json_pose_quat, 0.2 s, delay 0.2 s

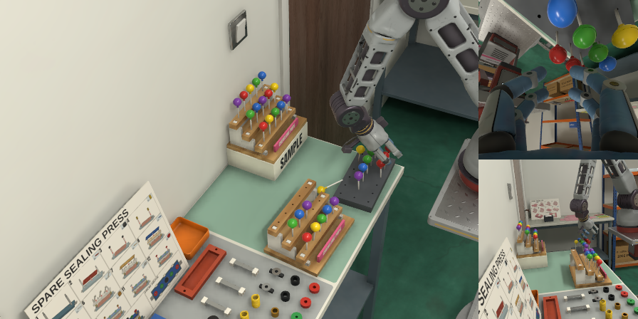R 533 25 117, -37 -43 -82, 75 -66 1, 31, tips 19 -23 146, 18 24 146, -18 23 147, -18 -23 147. Base. Camera 159 1352 1350, 41 -61 -68, -86 -51 -7
{"arm": {"position": [0.533, 0.025, 0.117], "rotation": [0.126, 0.869, 0.393, -0.272], "gripper": 0.031, "thumb": [0.019, -0.023, 0.146], "index": [0.018, 0.024, 0.146], "middle": [-0.018, 0.023, 0.147], "ring": [-0.018, -0.023, 0.147]}, "base": [0.000, 0.000, 0.000]}

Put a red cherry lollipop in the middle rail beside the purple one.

{"arm": {"position": [0.537, 0.028, 0.104], "rotation": [0.127, 0.869, 0.394, -0.272], "index": [0.018, 0.024, 0.147], "middle": [-0.018, 0.024, 0.147], "ring": [-0.018, -0.023, 0.146]}}
